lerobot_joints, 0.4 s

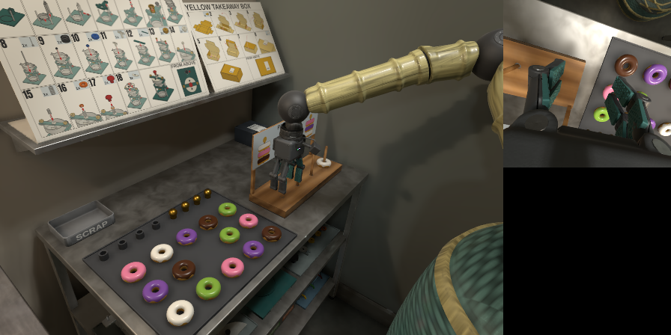R joints 133 30 52 108 -58 -69 37, 683 -85 144, 0 0 -100, -38 93 0, 74. Torso joints 456. Base. Camera 30 417 647, 75 -44 -49, -48 -87 4
{"j1.pos": 132.8, "j2.pos": 30.3, "j3.pos": 51.5, "j4.pos": 108.5, "j5.pos": -57.6, "j6.pos": -68.8, "j7.pos": 37.2, "grip.pos": 66, "t1.pos": 455.7, "forward.pos": 0.0, "left.pos": 0.0, "turn_left.pos": 0.0}

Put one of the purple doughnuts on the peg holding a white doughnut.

{"j1.pos": 132.1, "j2.pos": 23.5, "j3.pos": 53.6, "j4.pos": 112.6, "j5.pos": -57.0, "j6.pos": -63.4, "j7.pos": 46.7, "grip.pos": 66, "t1.pos": 455.4, "forward.pos": 0.0, "left.pos": 0.0, "turn_left.pos": 0.0}
